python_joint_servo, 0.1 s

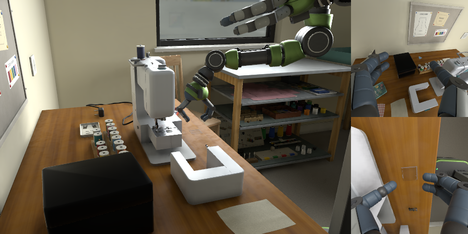R joints 14 -7 91 19 -47 150, 470 -289 45, 0 0 -100, -99 -13 0, 48, tips 0 -33 130, 12 32 131, -12 32 132. L joints 16 -15 137 64 -78 51, 520 190 420, 93 -13 -34, -14 -99 0, 86, tips 0 52 146, 12 -51 146, -12 -51 146. Torso joints 728. Base. Camera 721 726 433, -16 -93 -34, -99 17 0
right.servo_j([0.238, -0.124, 1.586, 0.328, -0.820, 2.623])
right.gripper.move(0.048)
right.move_thumb(0.000, -0.033, 0.130)
right.move_index(0.012, 0.032, 0.131)
right.move_middle(-0.012, 0.032, 0.132)
left.servo_j([0.277, -0.262, 2.390, 1.112, -1.369, 0.889])
left.gripper.move(0.086)
left.move_thumb(0.000, 0.052, 0.146)
left.move_index(0.012, -0.051, 0.146)
left.move_middle(-0.012, -0.051, 0.146)
torso.move(0.728)
base.move(0.000, 0.000, 0.000)

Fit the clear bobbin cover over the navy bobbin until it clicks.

right.servo_j([0.239, -0.122, 1.558, 0.336, -0.796, 2.612])
right.move_thumb(0.000, -0.034, 0.130)
right.move_middle(-0.012, 0.032, 0.131)
left.move_thumb(0.000, 0.052, 0.145)
